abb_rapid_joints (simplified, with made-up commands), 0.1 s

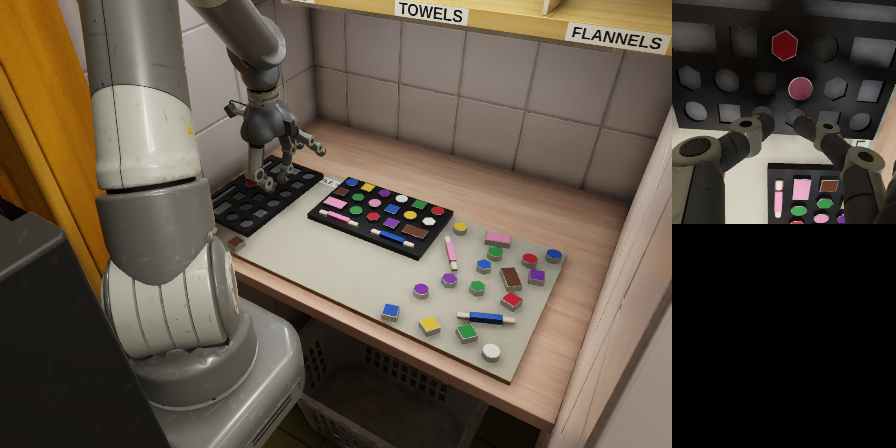R joints -45 27 -18 109 -2 53 7, 507 253 66, 0 0 -100, 100 -1 0, 18, tips 0 -22 176, 30 124 157, 0 19 178, -30 124 157. Torso joints 728. Camera -145 -361 647, 64 45 -63, 55 -83 -4
MoveAbsJ [-44.5,27.4,-18.3,108.8,-2.1,52.9,6.6], v10, fine, tool0;
g_MoveTo 17.8;
Set_thumb [0.0,-21.6,176.1];
Set_index [30.3,124.0,157.2];
Set_middle [0.0,19.5,178.3];
Set_ring [-30.3,124.0,157.2];
Set_torso [728.1];

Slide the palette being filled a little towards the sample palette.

MoveAbsJ [-44.4,27.0,-18.7,110.3,-1.8,51.8,7.4], v100, fine, tool0;
g_MoveTo 16.1;
Set_thumb [0.0,-21.2,176.1];
Set_index [30.3,124.9,157.3];
Set_middle [0.0,18.4,178.2];
Set_ring [-30.3,124.9,157.3];
